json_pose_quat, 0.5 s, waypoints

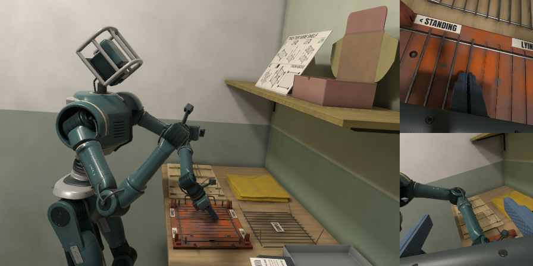R 417 -148 442, -1 100 -9, 100 1 0, 110. L 548 28 28, 63 16 -76, 26 -97 1, 2. Base. Camera 600 -1332 691, -11 97 -21, 99 13 9
{"right": {"position": [0.417, -0.148, 0.442], "rotation": [0.480, -0.520, -0.526, -0.471], "gripper": 0.110}, "left": {"position": [0.548, 0.028, 0.028], "rotation": [0.042, -0.931, -0.122, -0.342], "gripper": 0.002}, "base": [0.000, 0.000, 0.000]}

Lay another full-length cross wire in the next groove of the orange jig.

{"left": {"position": [0.547, 0.028, 0.028], "rotation": [0.043, -0.931, -0.121, -0.342], "gripper": 0.008}}
